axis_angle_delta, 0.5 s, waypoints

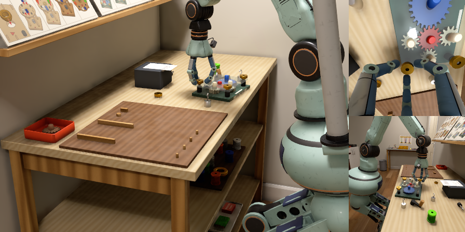R 371 -201 62, 0 0 -100, -66 75 0, 36, tips 0 -26 146, 23 13 147, -23 13 147. Base. Camera -100 1387 554, 32 -88 -36, -94 -33 -1

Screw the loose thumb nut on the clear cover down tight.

position: 0.0 0.0 0.0; rotation: 0.00 0.00 -1.00 4.5; gripper: 1.2; thumb: 0.0 1.0 0.0; index: -0.4 -0.2 -0.1; middle: 0.5 -0.3 -0.1
base: 0.0 0.0 0.0
